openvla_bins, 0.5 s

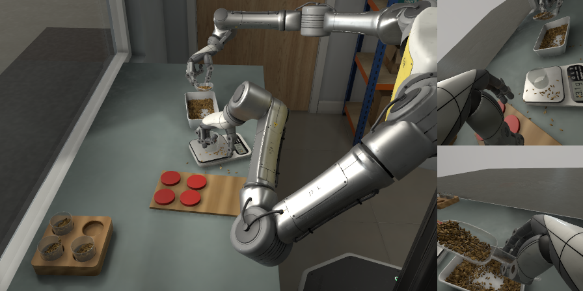R -65 -230 1544, 6 100 2, -99 6 -10, 15, tips 16 35 134, 27 66 135, 7 66 134, -11 47 60. L -2 5 1207, 0 80 61, 82 34 -45, 66, tips 12 -10 134, 26 -92 136, 7 -92 135, -11 -44 71. Base. Camera 863, 0 -79 -61

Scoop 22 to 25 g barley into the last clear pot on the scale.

128 128 127 127 128 127 1 128 128 128 128 128 128 128 129 129 128 128 128 128 128 128 128 128 128 163 128 128 128 128 128 128 128 128 128 128 128 128 128 128 128
